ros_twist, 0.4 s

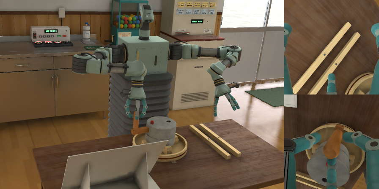R 457 -218 214, 23 -7 -97, -92 30 -24, 46, tips 0 -31 147, 27 16 147, -27 15 147. L 503 337 200, 56 15 -82, 81 -29 50, 142, tips 0 82 146, 71 -41 147, -71 -41 147. Base. Camera 1941 -907 958, -84 40 -36, 41 91 7

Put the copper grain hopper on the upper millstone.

right_twist: {linear: {x: 0.014, y: -0.025, z: 0.088}, angular: {x: 0.00, y: -0.11, z: 0.01}}
right_gripper: {position: 0.048}
right_thumb: {thumb_x: 0.000, thumb_y: -0.005, thumb_z: 0.000}
right_index: {index_x: 0.003, index_y: 0.000, index_z: -0.001}
right_middle: {middle_x: -0.004, middle_y: 0.001, middle_z: 0.000}
left_twist: {linear: {x: 0.000, y: 0.000, z: 0.000}, angular: {x: 0.00, y: 0.00, z: 0.00}}
left_gripper: {position: 0.142}
left_thumb: {thumb_x: 0.000, thumb_y: 0.000, thumb_z: 0.000}
left_index: {index_x: 0.000, index_y: 0.000, index_z: 0.000}
left_middle: {middle_x: 0.000, middle_y: 0.000, middle_z: 0.000}
cmd_vel: {linear: {x: 0.000, y: 0.000}, angular: {z: 0.000}}
